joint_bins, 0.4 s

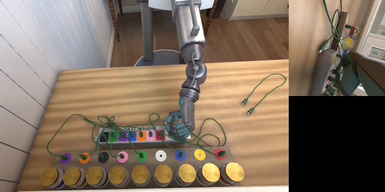R joints -9 74 141 -73 -25 8, 824 12 53, 48 -75 -46, 84 54 0, 0, tips 11 37 104, 19 56 104, 7 32 70, -8 29 64, -17 31 56. Torso joints 609. Base. Camera 1026 -17 582, -55 -11 -83, -12 99 -5

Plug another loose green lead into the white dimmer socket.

128 129 127 131 128 125 1 128 128 128 128 128 128 128 128 128 128 128 128 128 128 128 128 128 128 128
